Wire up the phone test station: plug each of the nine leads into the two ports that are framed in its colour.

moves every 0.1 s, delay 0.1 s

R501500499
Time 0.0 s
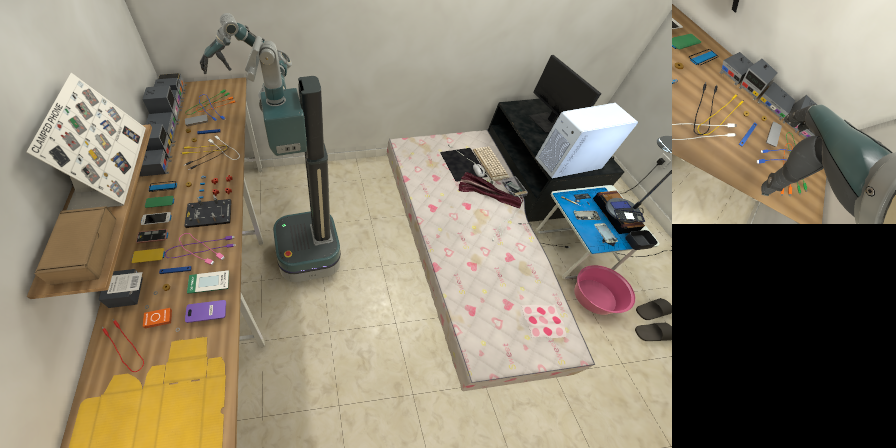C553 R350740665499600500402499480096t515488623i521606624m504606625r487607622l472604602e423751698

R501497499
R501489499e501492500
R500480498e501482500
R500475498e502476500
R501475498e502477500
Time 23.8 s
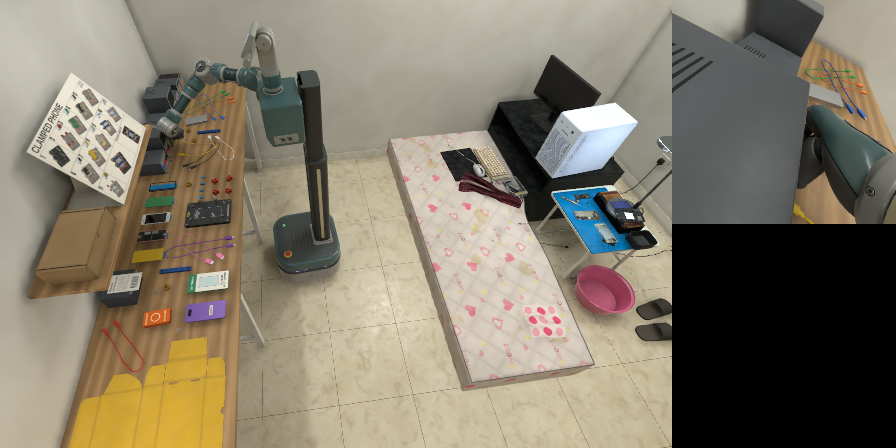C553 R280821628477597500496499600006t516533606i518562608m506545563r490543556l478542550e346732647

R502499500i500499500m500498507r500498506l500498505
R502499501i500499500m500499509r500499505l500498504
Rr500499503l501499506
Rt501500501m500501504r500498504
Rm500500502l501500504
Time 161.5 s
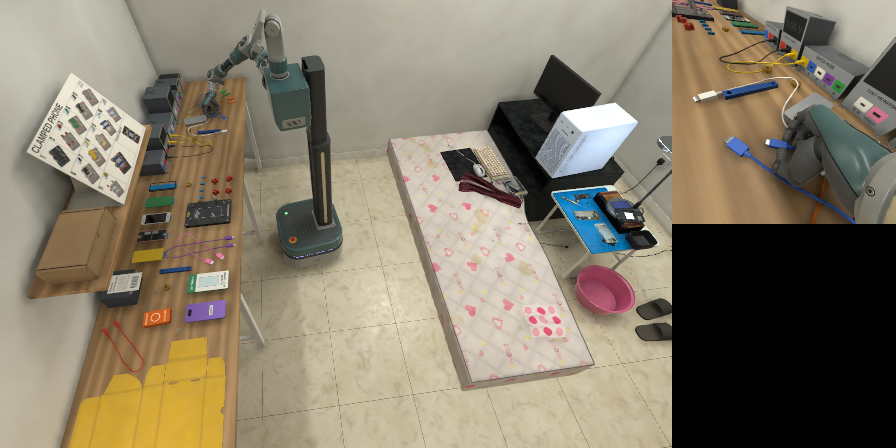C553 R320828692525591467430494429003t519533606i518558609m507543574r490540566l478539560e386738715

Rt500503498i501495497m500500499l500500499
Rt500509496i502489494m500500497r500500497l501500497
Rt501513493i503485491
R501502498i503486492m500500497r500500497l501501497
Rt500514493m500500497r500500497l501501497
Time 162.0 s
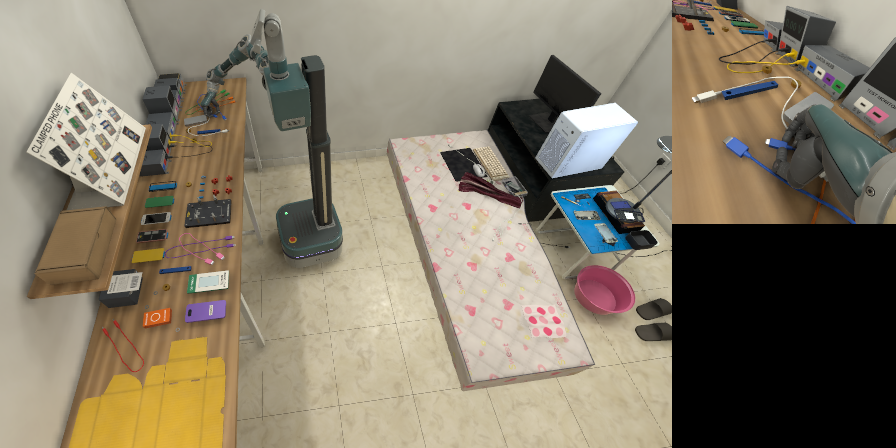C553 R320828692526591467430494429002t519533606i518557608m507543570r490540563l479539557e386738715

R501502498500500500500m500500497
Rm500500497r500500497l500500498
R501499499i503486492m500500497r500500497l500500498
hold
Rm500500497r500501498l500501498
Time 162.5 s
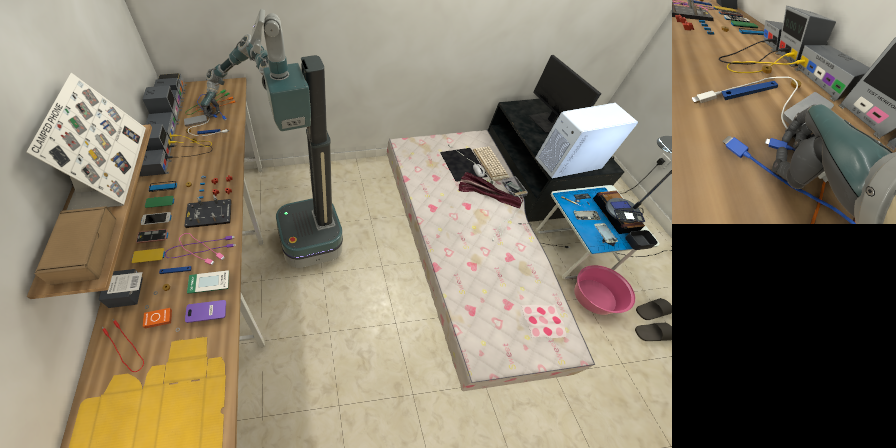C553 R320828692526591467430494429002t519533606i518557608m507543566r490540559l479540553e386738715

hold
R501499499
Rt500515492i503485491m500501499r499501499l500501499
hold
hold
Rt501515492m500501499r500501499
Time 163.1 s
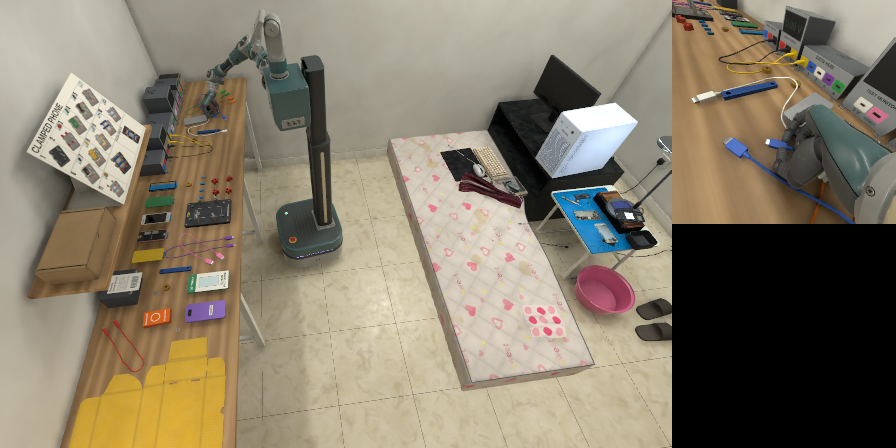C553 R320828692526591467430494429003t518534607i519557609m507544563r490542557l478542551e386738715

Rt501513493i502488492m500500501r500501500l500500501
Rt500506497i500496496m500499505r500499502l500500503
Rt499498501i499505499m500498508r500499505l501498506
Rt499496500i499507500m500500506l501498507
Rt499495500i499508500m500500503
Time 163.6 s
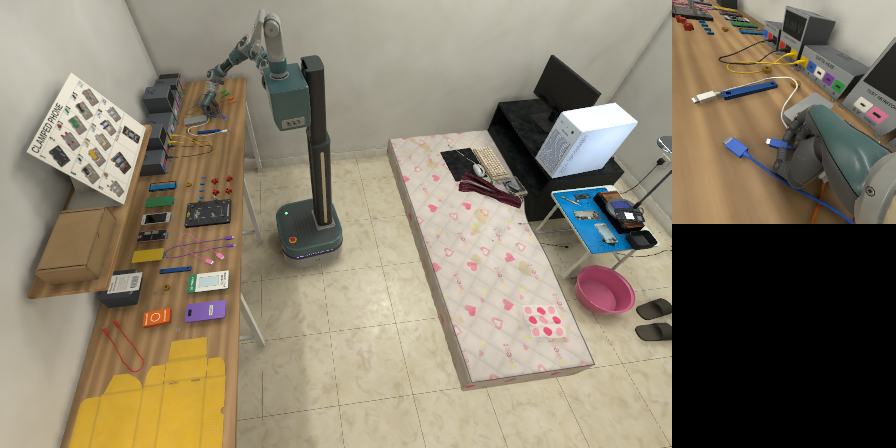C553 R320828692526591467430494429005t518533606i518561608m507543570r490541561l479540557e386738715

Rt499495500i499505500m500500502r500500502l500499503
Rt500496501i500501500m499500502r500500502
Rt500497501m499500503r500500502
Rm500500503r500500502
Rr500500502
Rm500501502
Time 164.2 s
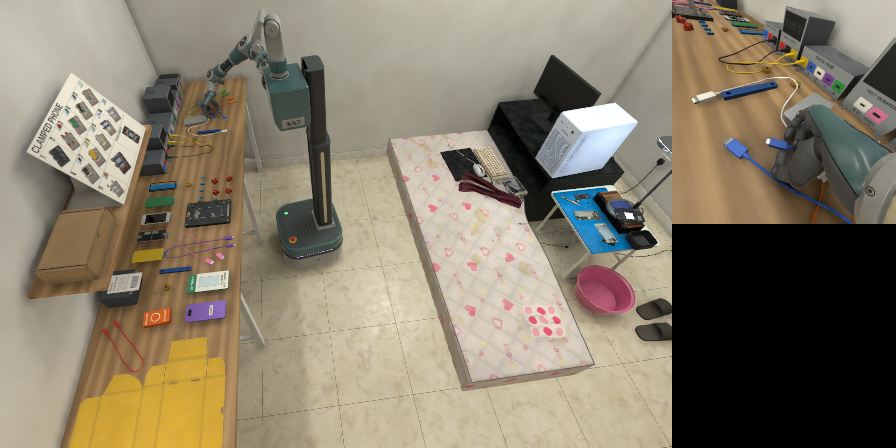C553 R320828692526591467430494429011t518528606i518565608m506543574r490541565l478539560e386738715

Rr500500501
Rt500500501r500499501
R502499499
R502499498
R502495499t499500500
R501490501
R501485504t500501500
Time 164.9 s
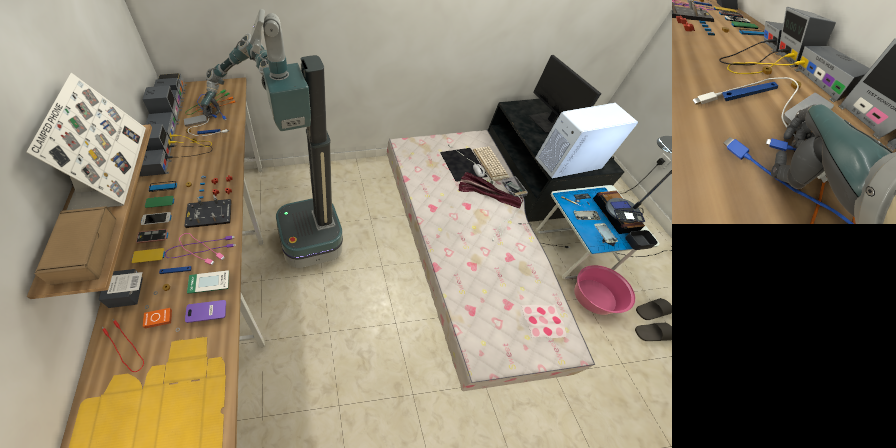C553 R320826692526591467430494429011t517528607i518565608m506544575r490540566l478539560e387737715

R501483505t500501500
R501485506
R500488507
R500493505
hold
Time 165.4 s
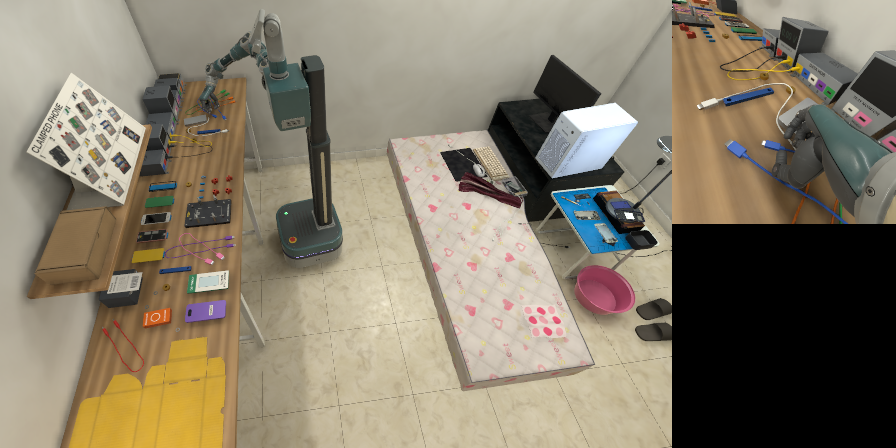C553 R320820696526591467430494429011t517529607i518565608m506544575r490540566l478539560e389735717

hold
hold
R502499499
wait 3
R501502495499497500500
R502506491499494500500
R502511488500491500500
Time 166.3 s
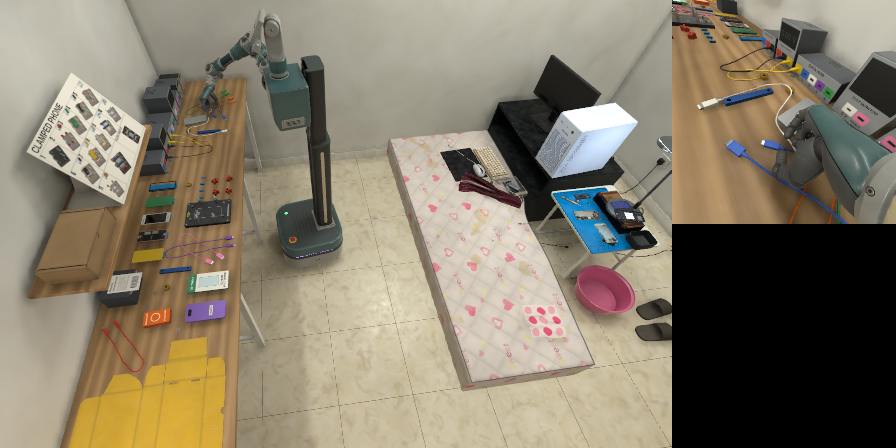C553 R320821695527591467432494427011t517529607i518565608m506544575r490540566l478539560e387736716

R502515489501491500500
R502515492500494500500
R503513496
R503508499
R502505499
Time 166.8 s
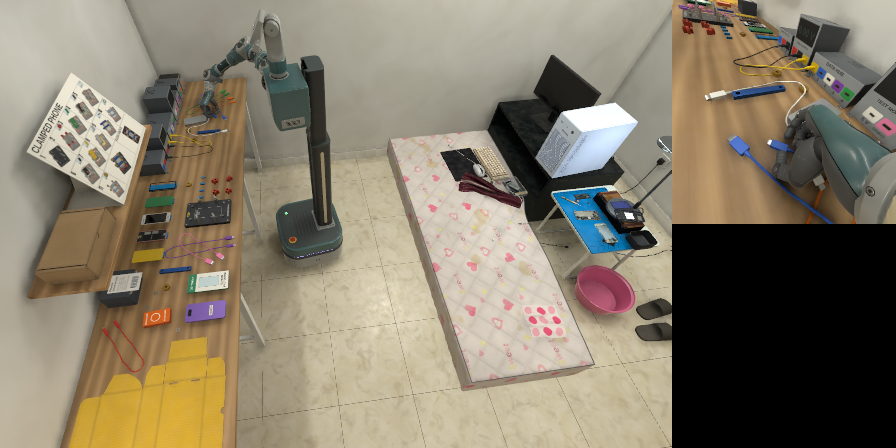C553 R320828692530591470439494421010t517530606i518565608m506544575r490540566l478539560e383740713

hold
hold
hold
Rt499503501i500495500
hold
Rt499503501i500495500
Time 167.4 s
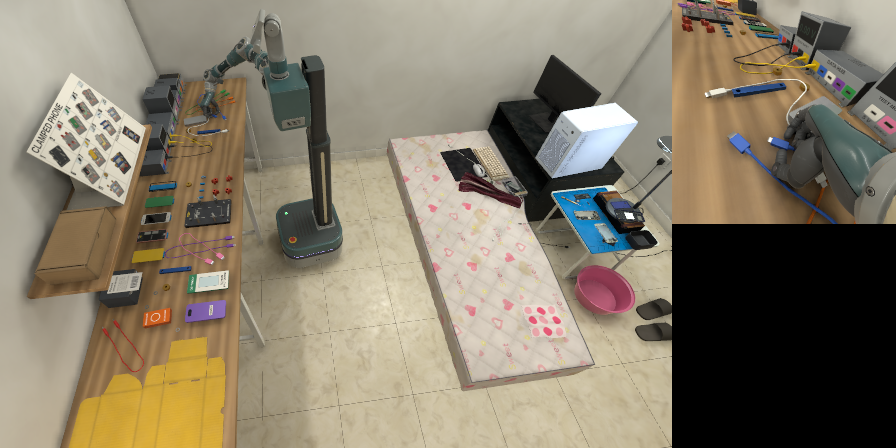C553 R320828692530591470439494421007t518531606i518562608m506544575r490540566l478539560e382740713

Rt499503501i501495500
Ri501494500
Rt499502501i501494500
Rt499500500i500497498m500500499
Rt500506497i501493494m500500497r500501498l501501498
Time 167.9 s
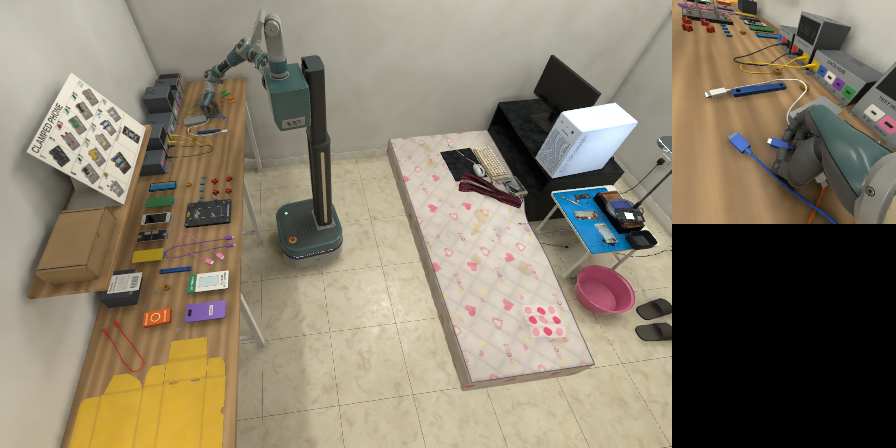C553 R320828692530591470439494421003t518533606i519557609m506544575r490540566l478539560e382740713

Rt500511494i502489491r500500497
Rt501512494i503488492m500500497r500500497l501501497
R501501498t500513494i503486492m500500497r500500497
Rm500500497r500500497l500500498
Rm500500497r500500497l500500498
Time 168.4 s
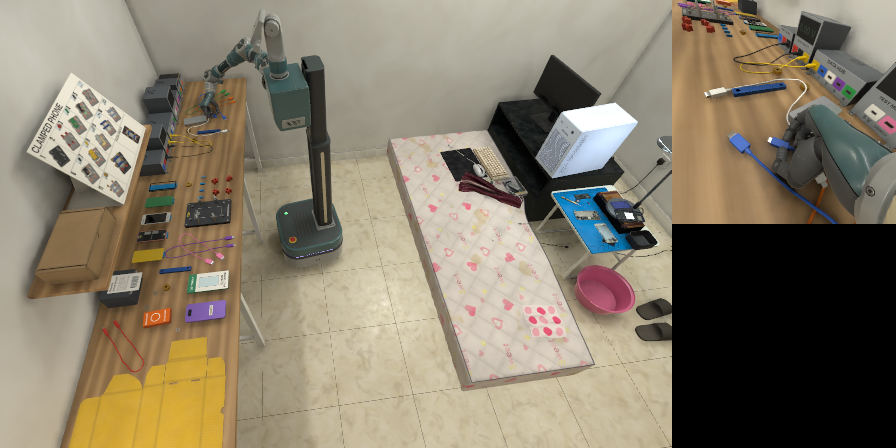C553 R320828692530591470439494421002t519534605i518558608m506544570r490540562l479540556e382740713

Ri503485492m500500497r500500497l500500498
hold
R502500498t501518490i504482488m500500497r500501497l500501498
R502497498i504481487m500500497l500501498
R501492499t501519489m500500497l500501498
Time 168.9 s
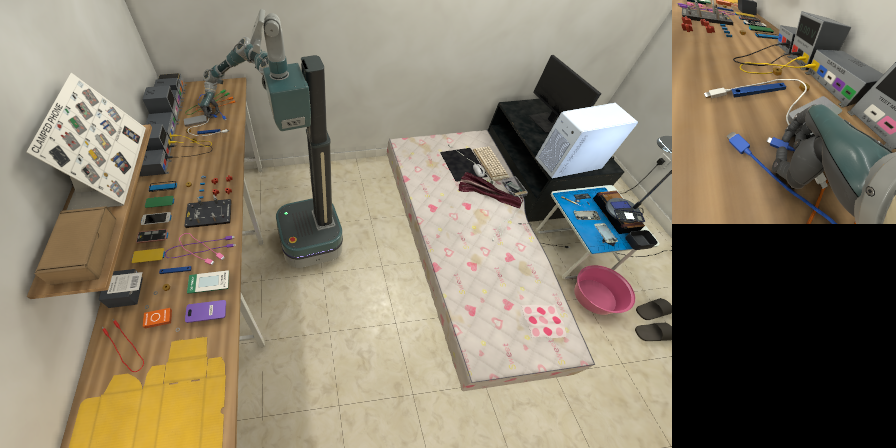C553 R320828692530591470439494421002t519534606i518557609m506544566r490541558l478541553e383740713

R501483500500499500500t501517490i504483488m500501498r500501499l500501498
R501476499500495500500t500513493i503487491m500501498r500501498
R501472498500490500500t499509495i502490494m500501498
R501472498500482500500r499501499
R501474498500475500500r499502500
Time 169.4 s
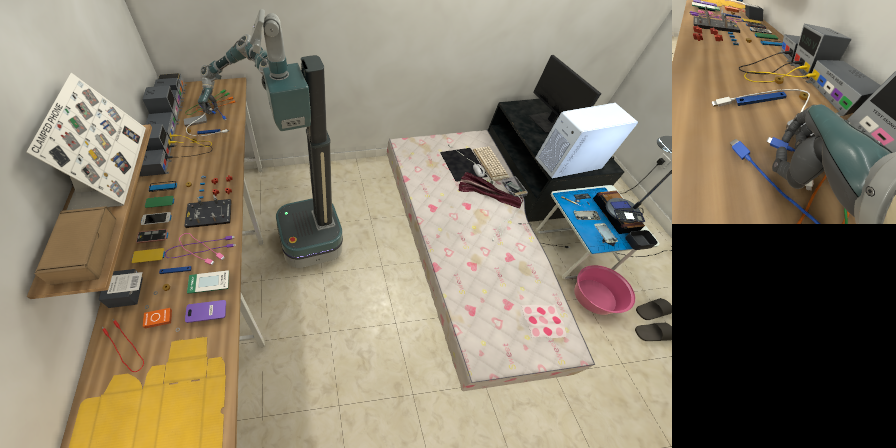C553 R320819692533591473447494415003t519534606i518557609m506545562r490542556l478542551e383737713

R501477497500469499500t500512494i502488493m500500501
R502480496500465499500t501513493i503486491r500501500
R502481496500464499500t501515492i504484490
R503481497500463499500t501517490i504483488
R503481497500463498500t501519489i504481487
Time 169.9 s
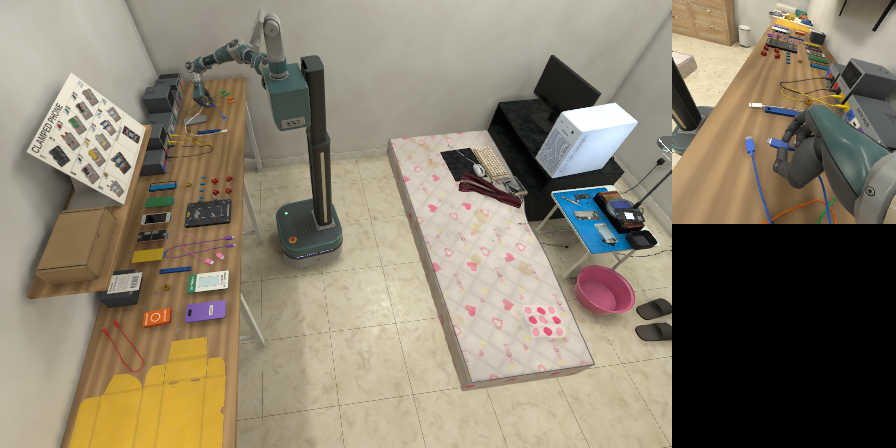C553 R320808692543590494501493400003t518534606i518557609m506545563r490543556l478542551e369738703

R504481497500463498500t502520488i505480486e472494473
R504481496501463499500
R503481496501463500500t501518489i504482487e484483483
R504481497501464499500t501519489i504481487e484477484
R504480498501464499500
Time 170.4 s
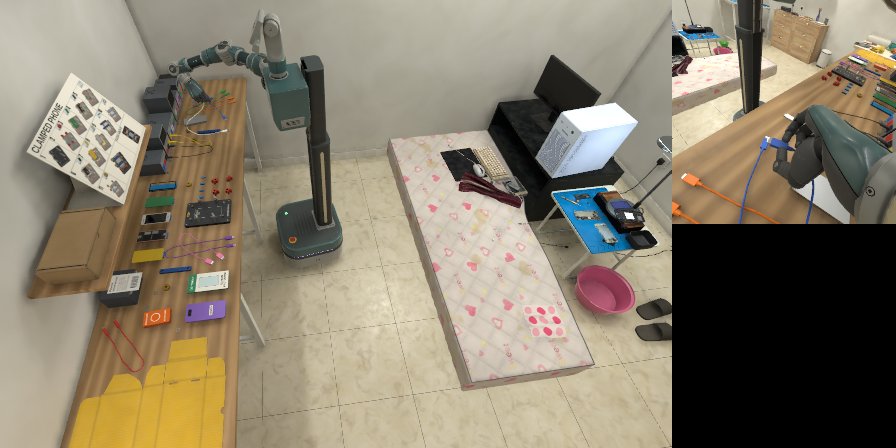C553 R321798692540589522561493421003t519534607i518557609m506545563r490543556l478542551e359731694

R504480498502464500500t500514493i503485491m500500499r500500499
R504481498502464500500t500511495i502488493e496473493
R504481498501464499500t500510495i502489493e497471494
R503480498501464499500t500511495i502488493e500474497
R504482498501464500500t501510495i502489493e507482505
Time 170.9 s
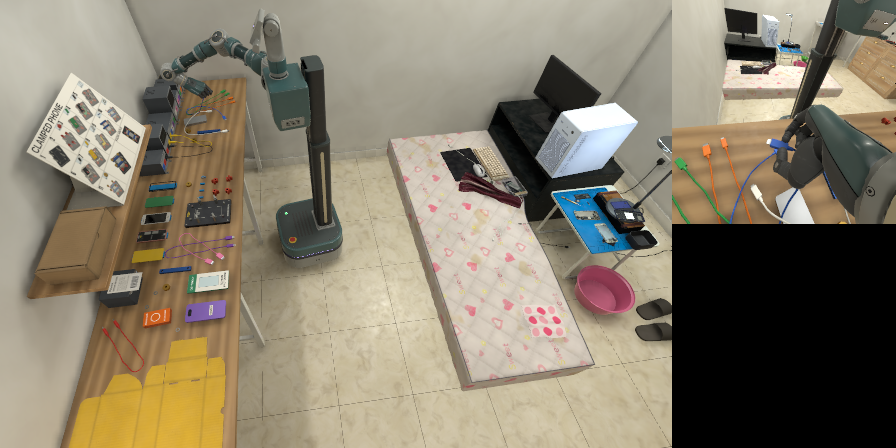C553 R321789692520588543596492473003t518534607i519557609m506545562r490543555l478542551e359717693

R504481499502464501500e510482508
R504481499502464500500m500500501
R502481498502464500500
R501482496501464500500
R500482495501464501500
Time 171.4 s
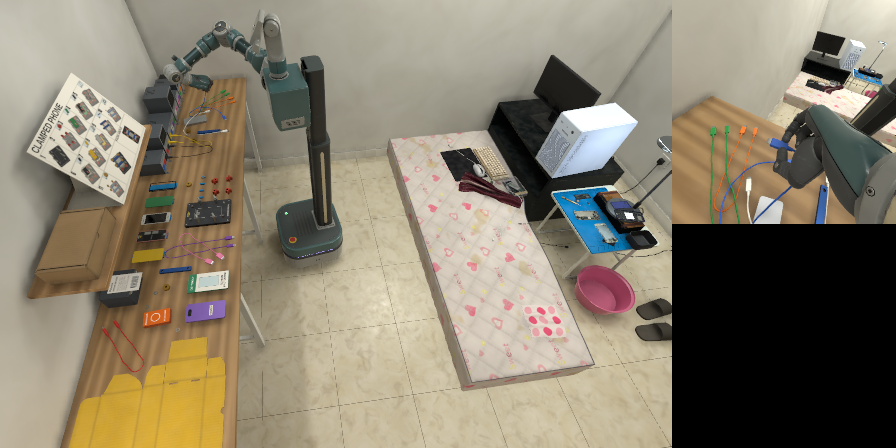C553 R320779692486587547590492542003t518534607i518557609m506545563r490543555l478542551e366710699

R499482495501465501500t500511495i502488493e518493515
R498483494501465501500t500510495i502489493e520495516
R497483494501464501500e524504520
R497483493501464502500e529518526
R497483494501464502500e533531529
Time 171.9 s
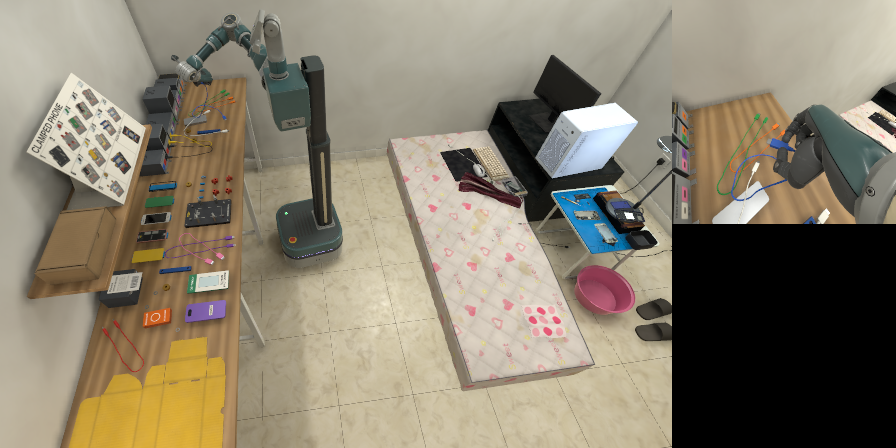C553 R318771689462587532553493584003t518534607i518557609m506545563r490543555l478542551e377711709

R497483494501464502500t501511495i503488493e537536529
R496481495501465502500t501513493i503486491e540532525
R496478494501466504500t501515492i502485490
R496472493500470507500t502517490i499484488
R497463494499476512500t503519489i502482487
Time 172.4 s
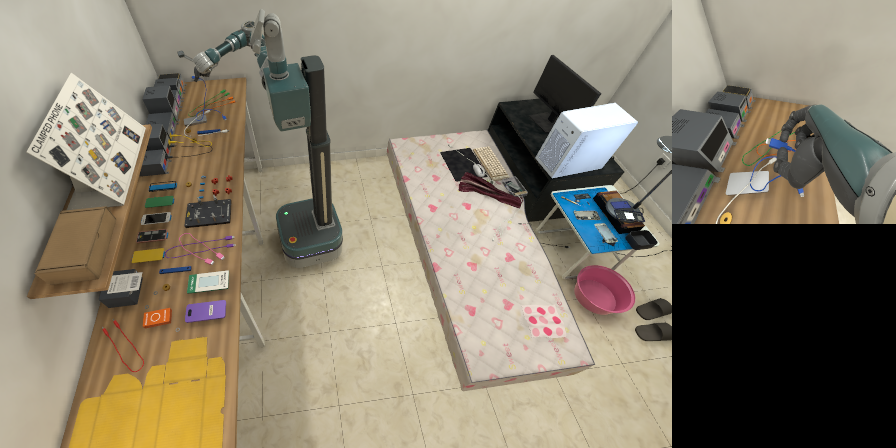C553 R314760684446584501491494599003t517534607i519557610m506545563r490543555l478542551e396726720

R498452496497483519500t503518490i503483488
R499443497495489526500t503519489i504482487
R501437498493494531500t503521487i504480485
R502434499492496533500e522524502
R503432503492496531500e517522500
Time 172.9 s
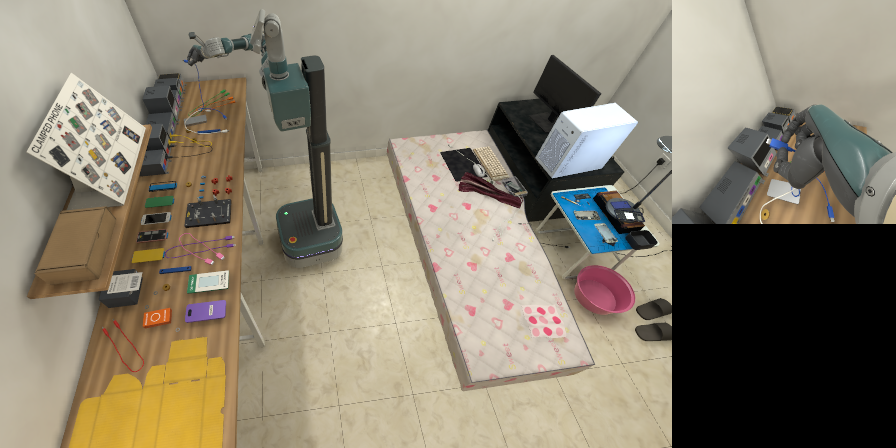C553 R312734683419557484475493597003t517534607i519557610m506545563r490543555l478542551e410738723

R505433506493496526500e510518499
R506448507495497518500
R504473503497499509500
hold
hold
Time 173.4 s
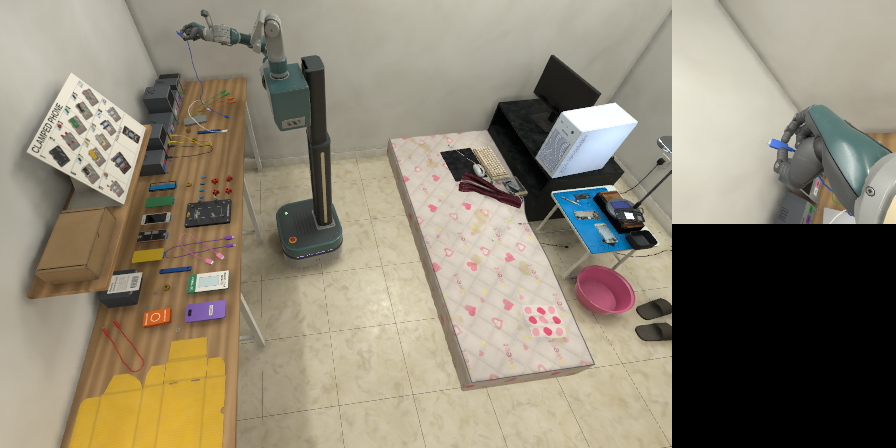C553 R313708685407526476473493596002t517534607i519557610m506545563r490543555l478542551e412742722

hold
hold
hold
R501500499
hold
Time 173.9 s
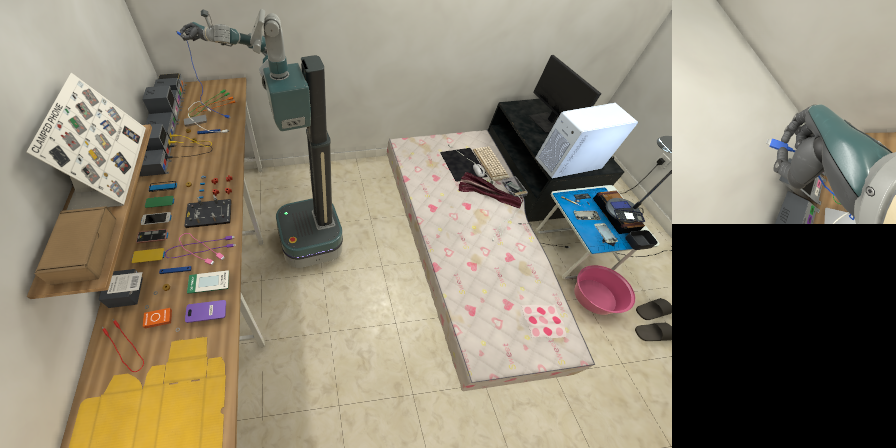C553 R313709685407526476473493596002t517534607i519557610m506545563r490543555l478542551e412742722

hold
hold
R506474507500499502500
R511449515499498504500
R516435521e489491500
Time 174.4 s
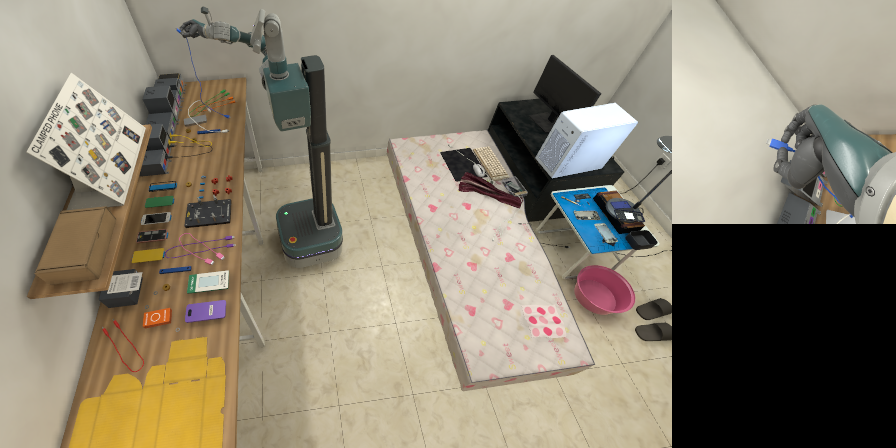C553 R315699688406524475472493596002t517534607i519557610m506545563r490543555l478542551e411741723

R516438521500498502500t504519489i504482487e486487499
R514448517t503516491i503484489m500500499
R511462512t503518489i504483487
R507482504t502520488i504481486
R503499496t502521487
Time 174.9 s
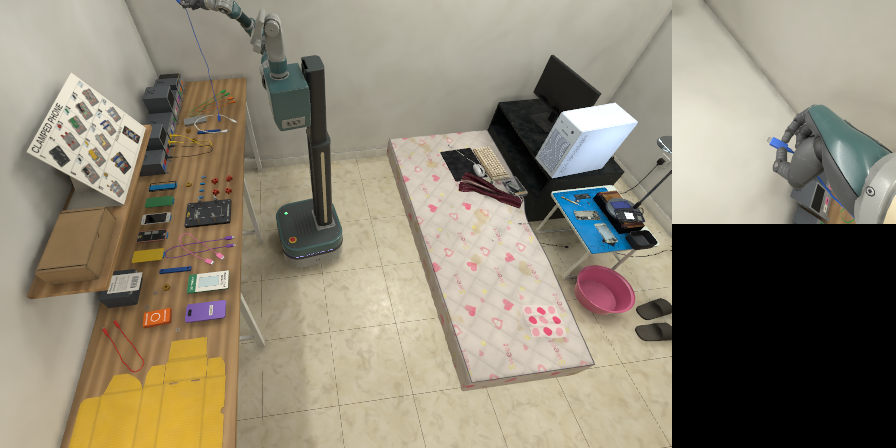C553 R320677696406523473471493595003t519534607i518557609m506545562r490543555l478542551e405734722

R499515487500500500500t502517490i504484489
R496524479501500499500t501512493i502488492l500500499
R495528472501500497500t501510494i502490493
R494528466501501496500
R494526462502501495500t501510495l501500501
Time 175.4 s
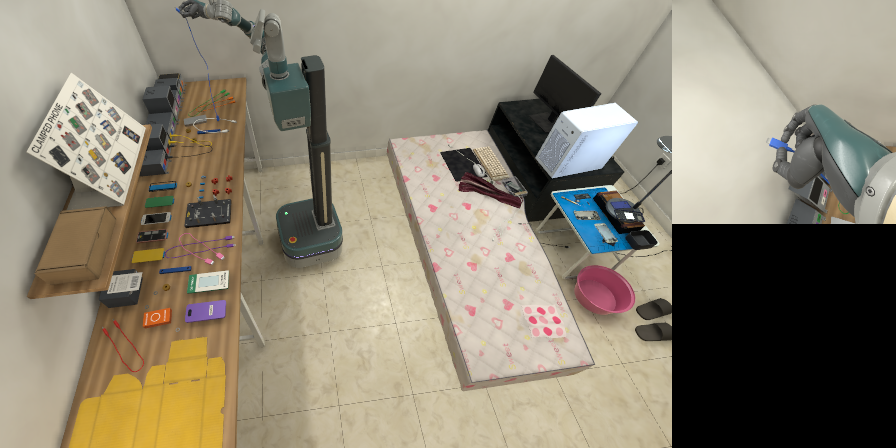C553 R318688685407526474471493595003t519534607i519557609m506545562r490543555l478542550e406733722

R494525459502501495500
R494526458502501494500
R494527458502502493500
R494529457502502493500
R494532455502502493500
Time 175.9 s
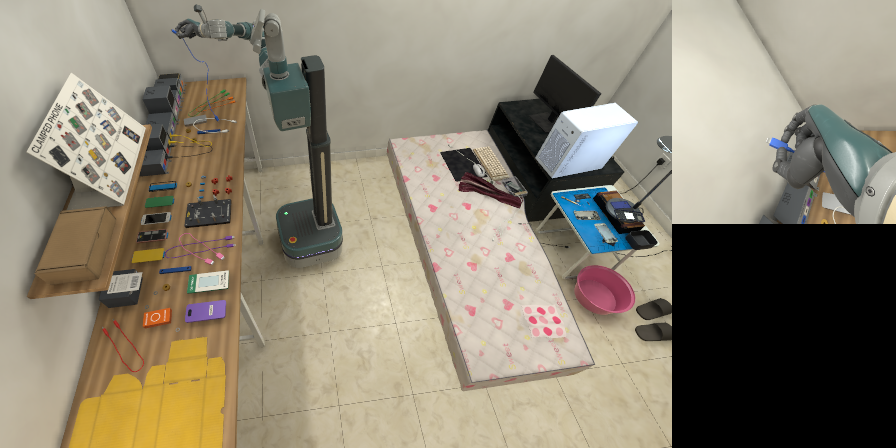C553 R314702665409536478473492596003t519533607i519557609m506545562r490543555l478542551e394720719

R494535454502502493500e466468480
R495537453502502492500
R496536453502502492500t501512494i501489493m500500501
R496537453502502492500t501511495i501490494
R495538453502502492500e459475457
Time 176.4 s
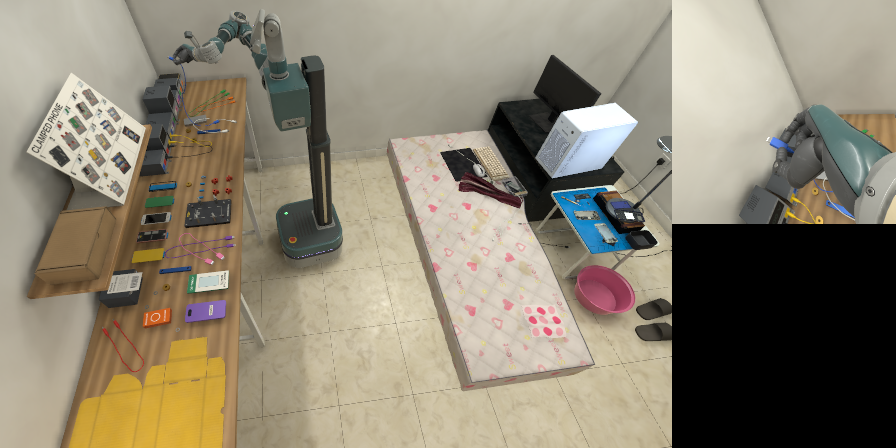C553 R311721642414548482476492597003t519533607i518557609m506545563r490543555l478542551e373704704

R495539453502502492500e463471451
R496539454502502492500t501512494i502489493e468469446
R496539456501502492500t501514493i503487492e471478445
R495541458501502492500t501515492i503485491r500500501e473487444
R495543460502502492500t502517490i504484489e474499446
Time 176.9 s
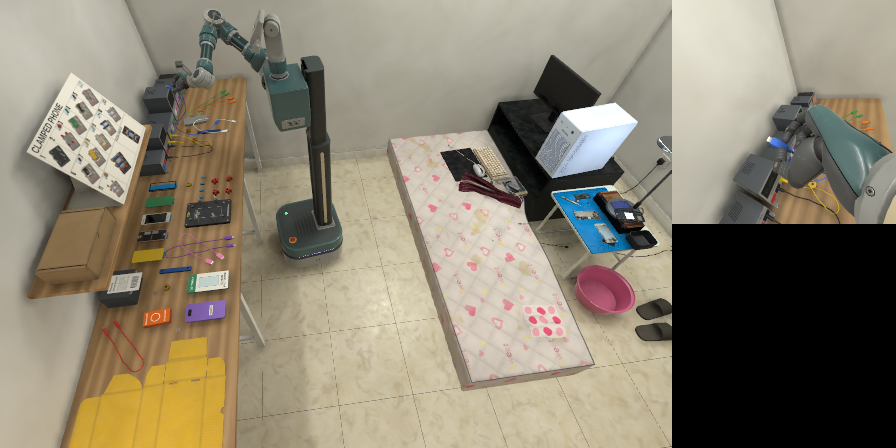C553 R307742619420559487478492597003t519534607i518557609m506545563r490543555l478542551e355692676

R495544460502502492500t502519489i504482488e475510448
R495544460501502492500t502518489i504483488
R495544460501502492500t501514493i503487492m500500499r500500499l500500499
R495544461502502492500
R495544462502501492500t501515491i503485490
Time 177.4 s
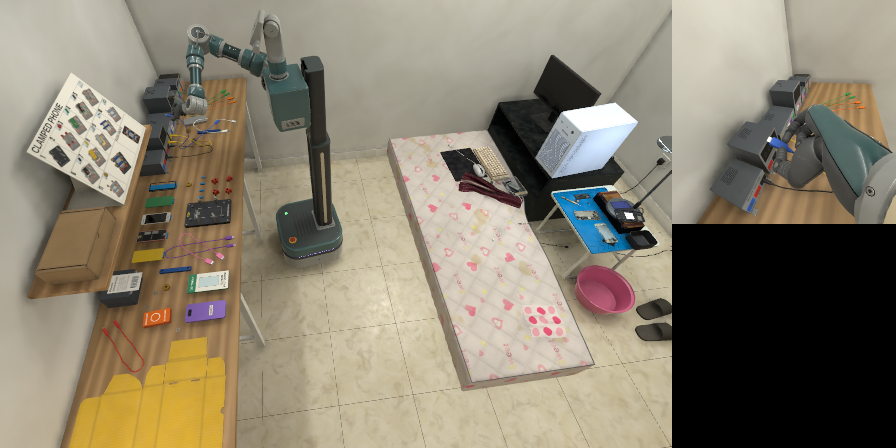C553 R304768598430571493482491598003t519534607i518557609m506545562r490543555l478542550e344701650

R494545464501501492500t502517490i504484489
R494546470501502492500t502519489i504482488m500500501l500500501
R493547477501502491500t502521487i504481486
R492548484502502490500
R491549490502503490500e498536483
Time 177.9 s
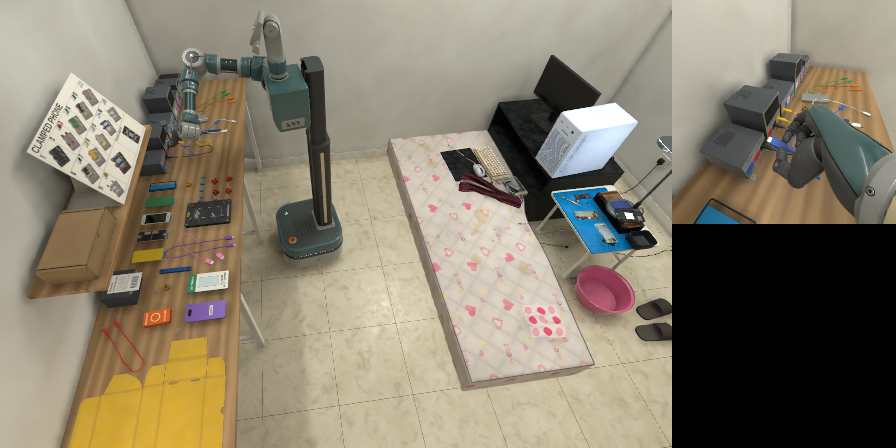C553 R300791586440580497484492598003t519534607i518557609m506545563r490543555l478542551e340717632

R490550493501503490500e499538486
R490549495501502490500
R491544496501502491500
R494537496501502492500
R496527497501501495500
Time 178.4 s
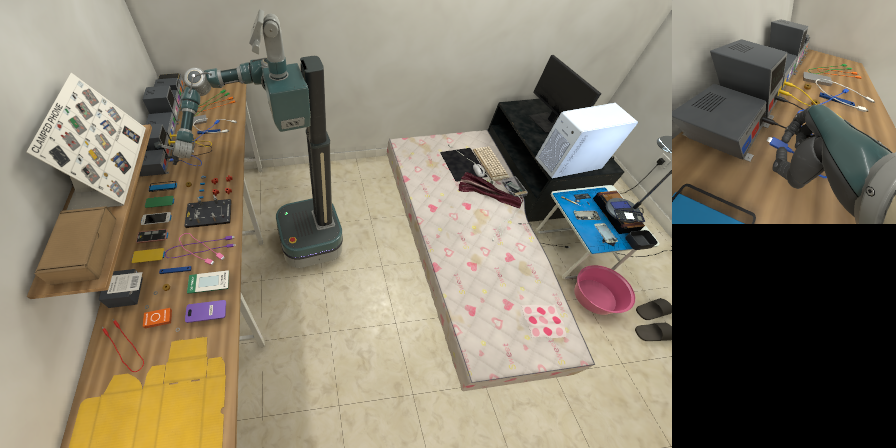C553 R295816584456590502487492599003t519534607i518557609m506545563r490543555l478542551e341734624

R497517498501501497500
R499507499t501517490i503484489m500500499
R501502499t500512493i502488493l500500499
Rt500510494i502490494
Rl501500500
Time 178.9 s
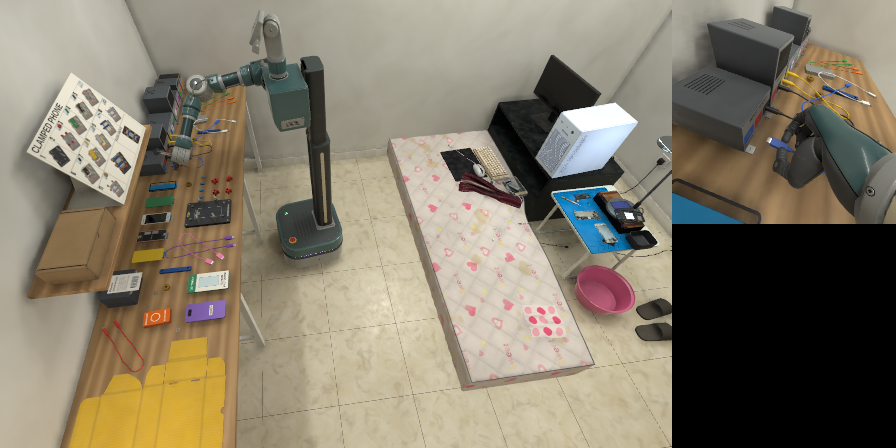C553 R295820583458591503488491599003t518534607i518557609m506545562r490543555l477542550e342738622

hold
hold
R501498500
hold
hold
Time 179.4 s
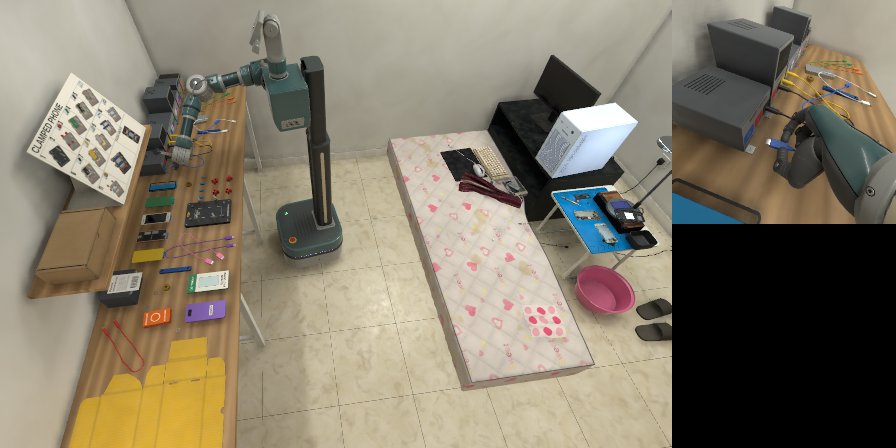C553 R295819583458591503488491599002t518534606i520557610m506545562r490543555l478542550e342737622

hold
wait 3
R495500499499502499500
R490501498498504498500
R487502497497505497500
R488501497498505497500
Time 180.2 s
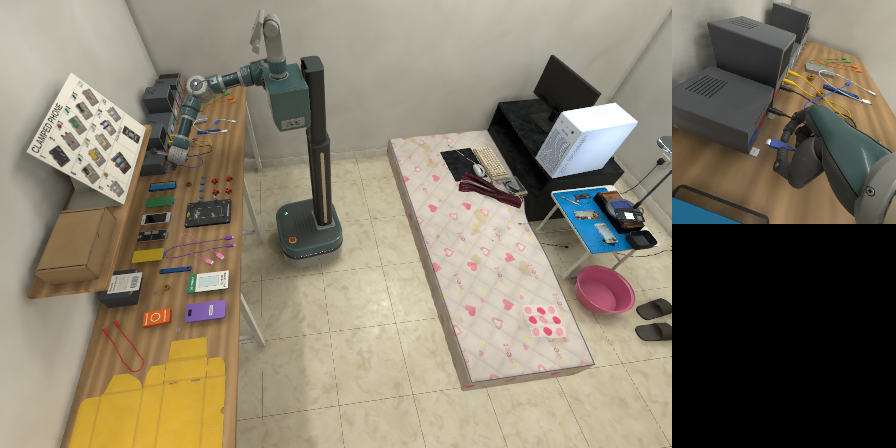C553 R290820583461592502493494600002t518534606i520557610m506545562r490543555l478542550e342739621

R493500499499503499500
hold
hold
hold
hold
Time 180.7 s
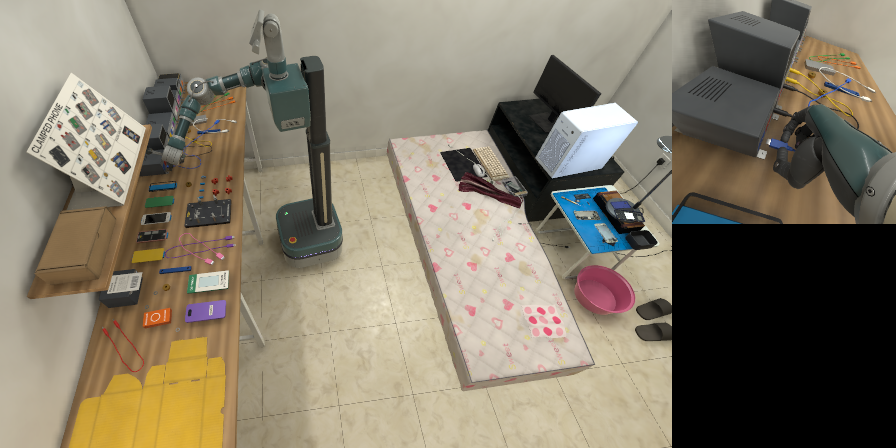C553 R289820583461592503495495600002t518534606i520557610m506545562r490543555l478542550e342740620

hold
Rt502510495i500489493m500500501
hold
hold
hold
R500500499
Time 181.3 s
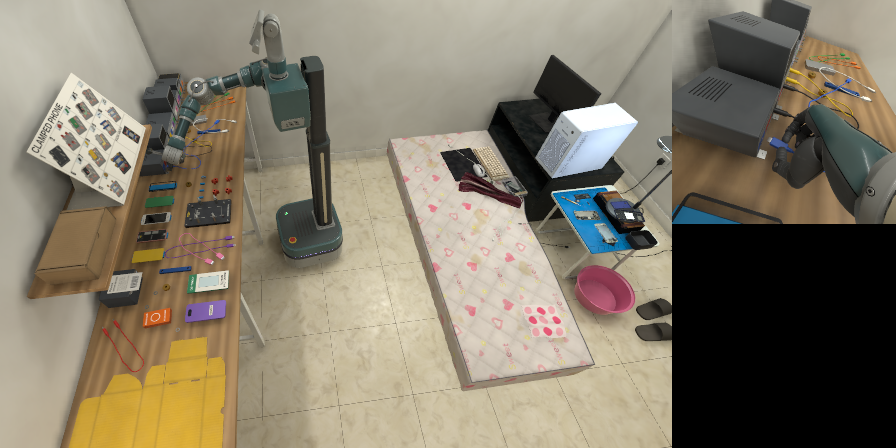C553 R289820583461592503495495600003t519534607i518557609m506545563r490543555l478542550e342740620

R498500498
R496500498500501500500
R496499499
R497499499500502500500
R498499499500503500500
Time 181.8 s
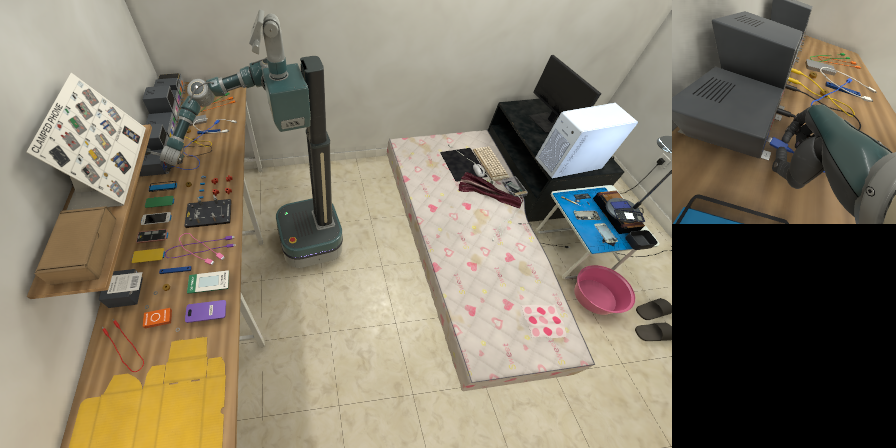C553 R287821583462592503497495600003t519534607i518557609m506545563r490543555l478542550e343741618

R498498499t500511494
Rt501513493i503487492
R499499500t501515492i503485490
Rt502517491i504483489
Rt502519489i504482487
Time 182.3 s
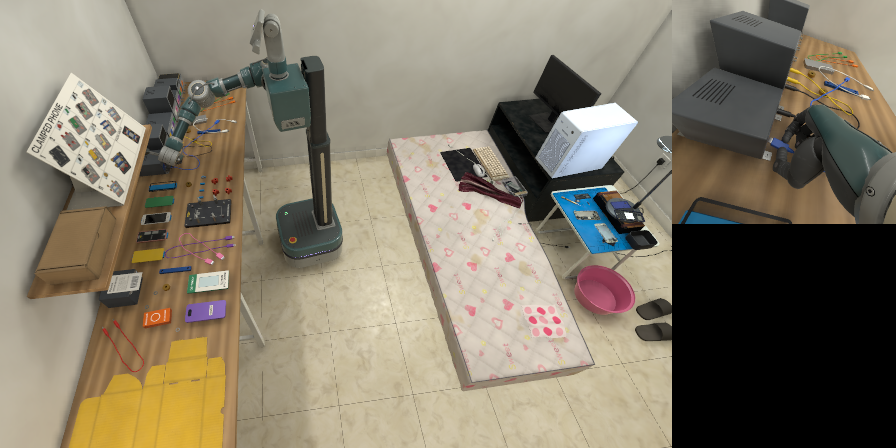C553 R287821582462592504499495600003t518534607i518557609m506545563r490543555l478542550e344741617

Rt502520488i504480486
hold
hold
hold
R502499500500499501500
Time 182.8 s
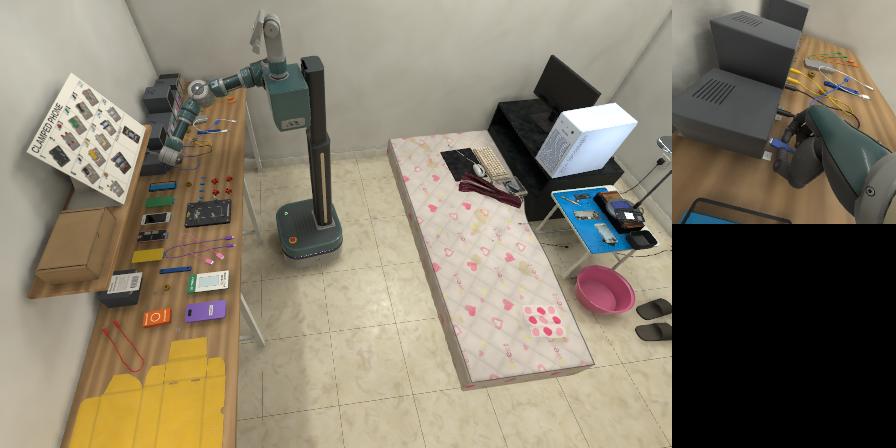C553 R287821582462592504499495600003t518534607i518557609m506545563r490543555l478542550e343741617

R504499500500498501500t503521487i505480485
R506499501500498501500t502520488i504481487
R507499501500498501500t502516491i503486491m500500499
Rt501511494i502490494
R503499500
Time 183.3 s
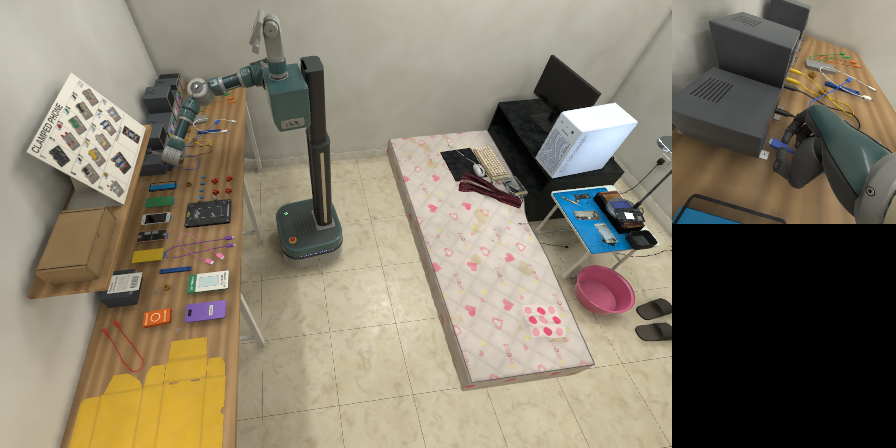C553 R289821583460592503495495600003t518533607i518556609m506545562r490543555l478542550e343740619

hold
hold
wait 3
R500500500500495500500
R499500500501491501500
R497500501502490501500
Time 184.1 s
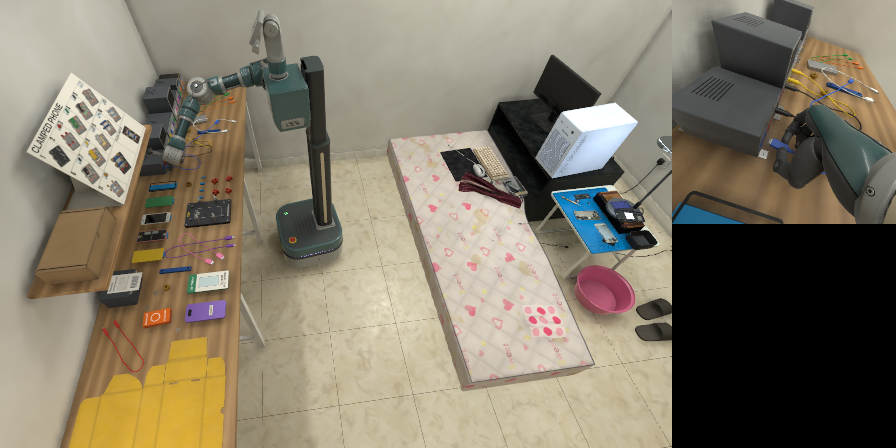C553 R288821583460592501490495599003t518533607i518556609m506545562r490543555l478542550e342739621

R496500500502491501500
R495500499501496501500
R496499499500500501500
hold
R499499500500501500500t502513492i503488492m500500501
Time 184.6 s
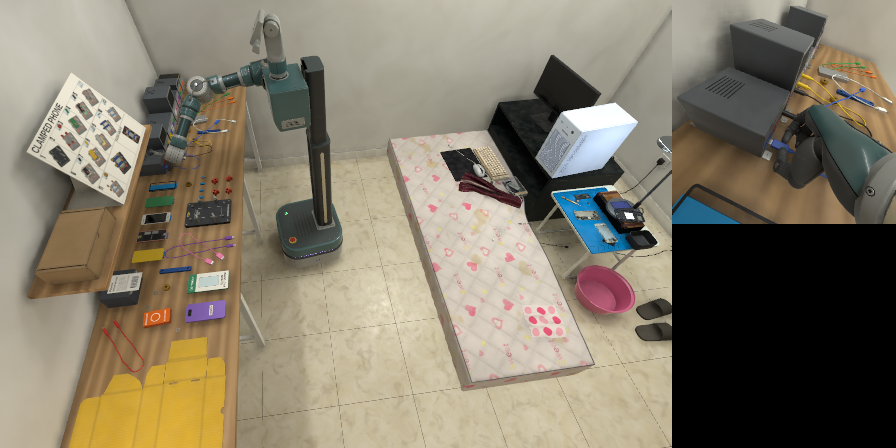C553 R286821583459591499483493598003t518533607i518557609m506545562r490543555l478542550e342739621

R500500500500501500500t502515491i503486491
Rt502517490i504484490
Rt502520488i504482488
Rt503522486i505480486
hold
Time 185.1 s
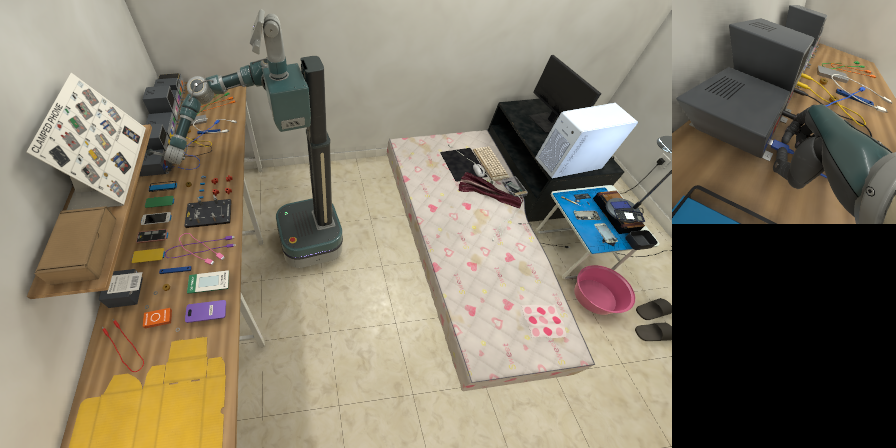C553 R286821583459591500484493598003t518534607i518557609m506545563r490543555l478542550e342739621

hold
R502499500500499500500
R504499500
R507499501500498501500t502520487i504482487
R508499501t501515491i503486491m500500499
R506499500500499500500t500511494i502490494
